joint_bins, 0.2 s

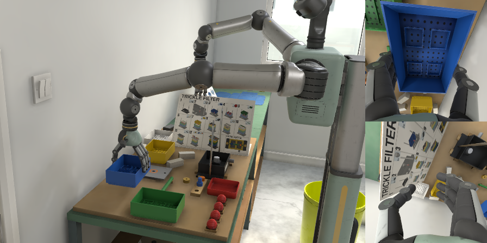R joints 132 38 -140 90 -70 32 17, 574 -341 330, -1 -1 -100, -45 89 0, 44, tips 0 -32 145, 23 30 147, 0 30 147, -23 30 147. L joints 94 14 -128 42 -65 29 -54, 703 252 141, 1 0 -100, 100 4 1, 114, tips 0 64 147, 23 -67 148, 0 -67 148, -23 -67 148. Torso joints 771. Base. Camera 151 1503 739, 25 -92 -29, -96 -28 4

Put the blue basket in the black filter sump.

128 128 128 127 128 128 128 90 128 128 128 128 128 128 128 128 128 128 128 128 143 141 148 172 116 108 149 201 128 128 128 128 128 128 128 128 128 128 128 128 128 128 128 128
